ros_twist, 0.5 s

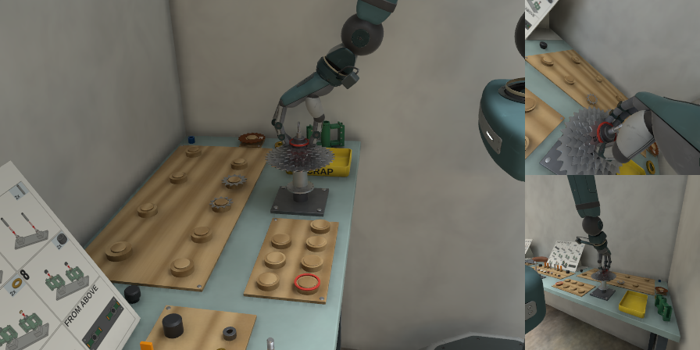R 491 -1 140, 2 1 -100, 100 -5 2, 37, tips 15 20 124, 24 71 125, 7 72 125. Base. Camera 329 951 533, 22 -87 -44, -97 -22 -5

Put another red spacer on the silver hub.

twist: {linear: {x: 0.000, y: 0.000, z: 0.000}, angular: {x: 0.00, y: 0.00, z: 0.00}}
gripper: {position: 0.051}
thumb: {thumb_x: 0.000, thumb_y: -0.023, thumb_z: 0.000}
index: {index_x: -0.001, index_y: 0.023, index_z: 0.000}
middle: {middle_x: 0.000, middle_y: 0.021, middle_z: 0.000}
cmd_vel: {linear: {x: 0.000, y: 0.000}, angular: {z: 0.000}}
